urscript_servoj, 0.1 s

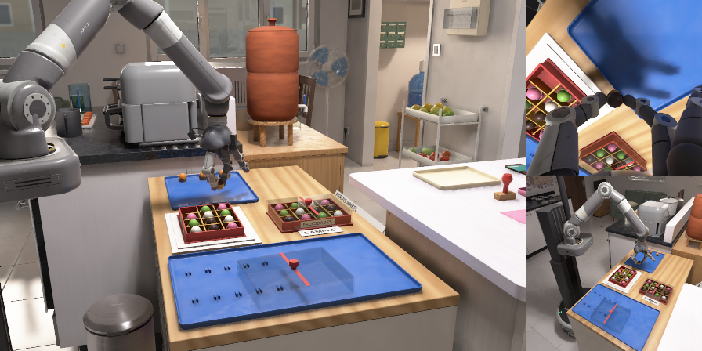R joints -32 43 -24 102 11 49 -52, 592 120 85, -2 -1 -100, 83 56 -2, 27, tips 0 -25 176, 30 125 157, 0 25 178, -30 125 157. Torso joints 808. Base. Camera -8 -1214 535, 47 83 -29, 87 -50 -1
servoj([-0.5552, 0.7424, -0.4257, 1.7806, 0.1923, 0.8532, -0.9048])
rq_move(209)
set_thumb([0.000, -0.025, 0.176])
set_index([0.030, 0.125, 0.157])
set_middle([0.000, 0.025, 0.178])
set_ring([-0.030, 0.125, 0.157])
set_torso([0.808])
set_base([0.000, 0.000, 0.0000])

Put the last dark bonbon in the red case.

servoj([-0.5768, 0.6704, -0.4601, 1.9395, 0.2199, 0.7894, -0.9164])
rq_move(234)
set_thumb([0.000, -0.022, 0.175])
set_middle([0.000, 0.020, 0.177])
set_base([0.000, 0.000, 0.0001])
